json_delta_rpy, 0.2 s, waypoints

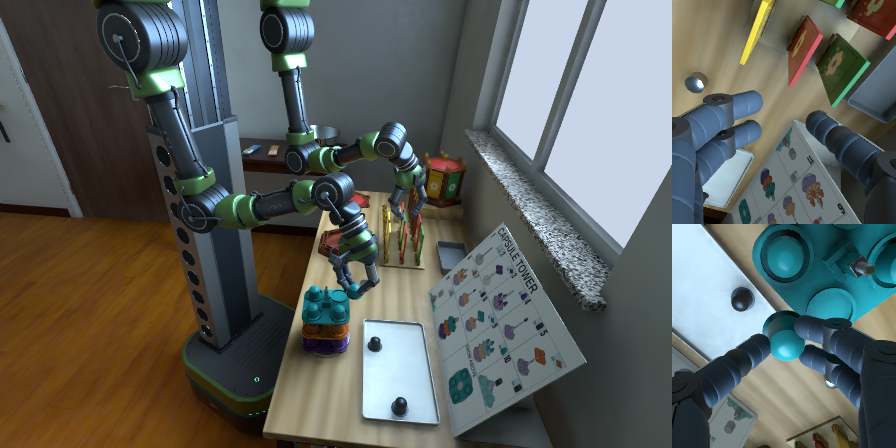R 535 -126 175, 0 0 -100, -100 10 0, 17, tips 0 -17 145, 12 16 147, -12 17 147. L 520 217 203, 9 -9 -99, 67 74 -1, 30, tips 0 24 146, 12 -23 146, -12 -23 147. Base. Camera 809 -675 722, -44 73 -53, 85 53 3

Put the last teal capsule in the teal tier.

{"right": {"position": {"x": -35.5, "y": 0.3, "z": 2.5}, "rotation": {"roll": -0.1, "pitch": 0.5, "yaw": -1.0}, "grip": 0.02, "thumb": {"thumb_x": 0.0, "thumb_y": 5.7, "thumb_z": -1.6}, "index": {"index_x": 0.0, "index_y": -3.7, "index_z": -1.2}, "middle": {"middle_x": 0.0, "middle_y": -4.1, "middle_z": -1.0}}, "left": {"position": {"x": 0.1, "y": 0.1, "z": 0.0}, "thumb": {"thumb_x": 0.0, "thumb_y": -0.3, "thumb_z": 0.2}, "index": {"index_x": 0.0, "index_y": -0.2, "index_z": -0.1}, "middle": {"middle_x": 0.0, "middle_y": -0.4, "middle_z": 0.1}}, "base": {"forward": 0.1, "left": 0.0, "turn_left": 0.0}}
